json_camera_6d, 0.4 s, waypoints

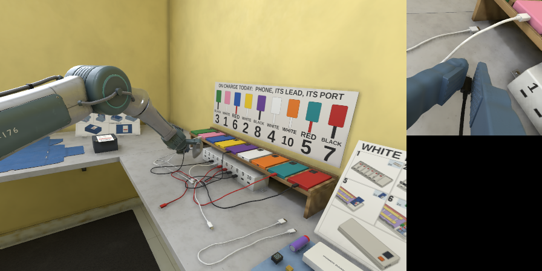R -87 69 1025, 12 25 96, 99 1 -13, 10. Base. Camera 426, 4 -96 -28
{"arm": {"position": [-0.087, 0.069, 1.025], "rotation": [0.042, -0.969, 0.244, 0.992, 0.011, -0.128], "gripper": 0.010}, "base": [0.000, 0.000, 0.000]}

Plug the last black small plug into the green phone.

{"arm": {"position": [-0.089, 0.046, 0.999], "rotation": [0.248, -0.919, 0.305, 0.842, 0.049, -0.538], "gripper": 0.007}, "base": [0.000, 0.000, 0.000]}
